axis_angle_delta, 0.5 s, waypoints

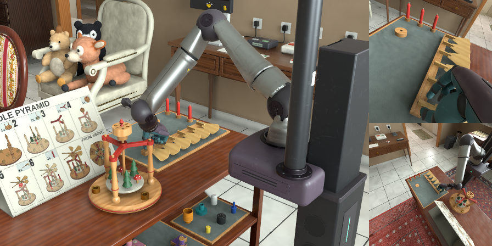R 596 58 48, 34 2 -94, 5 -100 0, 8, tips 15 30 124, 15 63 125, 6 44 74, -10 40 66, -21 39 59. Base. Camera -508 1060 790, 62 -67 -40, -73 -68 1

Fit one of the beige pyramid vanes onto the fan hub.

position: 0.1 0.0 -0.7; rotation: -0.64 0.77 -0.04 0.2; gripper: 0.2; thumb: 0.0 0.4 0.0; index: 0.1 -0.5 0.0; middle: 0.0 0.0 0.0; ring: 0.0 0.0 0.0; little: 0.0 0.0 0.0
base: 0.0 0.0 0.0
